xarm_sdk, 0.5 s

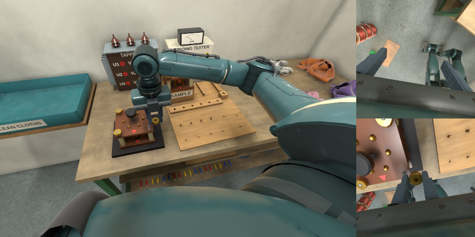R 435 -142 135, 0 0 -100, -28 -96 0, 26. L 332 365 313, 0 0 -100, 0 -100 0, 110. Base. Head -30 48. Camera 98 -39 514, 58 -34 -74, -50 -87 0
right.set_servo_cartesian([434.5, -141.7, 134.5, -179.8, 0.3, -16.3])
right.set_gripper_position(199)
left.set_servo_cartesian([332.1, 365.4, 312.6, -180.0, -0.1, 0.1])
left.set_gripper_position(850)
base.move(0.0, 0.0, 0.0)
head.move(-29.9, 47.6)

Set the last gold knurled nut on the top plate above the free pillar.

right.set_servo_cartesian([441.2, -114.6, 142.9, -179.7, 0.2, -16.8])
right.set_gripper_position(6)
left.set_servo_cartesian([332.0, 365.3, 312.7, -180.0, -0.1, 0.1])
base.move(0.1, 0.0, 0.0)
